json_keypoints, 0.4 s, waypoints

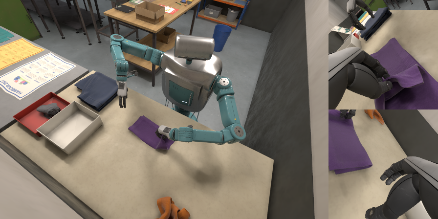R 484 -242 913, 3 2 -100, 85 53 4, 67, tips 15 6 124, 22 88 125, 4 88 126. L 530 86 861, 0 -12 -99, 0 99 -12, 0, tips 17 -42 122, 22 -58 125, 4 -57 125. Base. Camera 923 282 1684, -55 -29 -79, -54 84 7
{"right": {"points": [480.5, -244.2, 1032.7, 446.9, -264.6, 911.2, 521.1, -218.5, 914.4], "thumb": [14.8, 5.8, 124.3], "index": [21.6, 88.2, 125.5], "middle": [4.0, 88.2, 125.6]}, "left": {"points": [529.9, 100.4, 979.8, 529.7, 96.1, 859.5, 529.8, 76.0, 861.9], "thumb": [16.8, -42.0, 122.4], "index": [21.6, -57.8, 125.2], "middle": [4.0, -56.7, 124.6]}, "base": [0.0, 0.0, 0.000]}

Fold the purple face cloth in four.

{"right": {"points": [480.6, -244.1, 1032.7, 446.7, -264.6, 911.2, 521.3, -218.2, 914.4], "thumb": [14.9, 6.2, 124.3], "index": [21.5, 87.6, 125.4], "middle": [4.0, 88.0, 125.6]}, "left": {"points": [528.4, 143.8, 959.4, 528.4, 117.5, 841.9, 528.5, 98.4, 847.9], "thumb": [17.8, -58.9, 115.2], "index": [20.3, -42.9, 119.1], "middle": [4.4, -50.4, 121.7]}, "base": [0.0, 0.1, 0.000]}
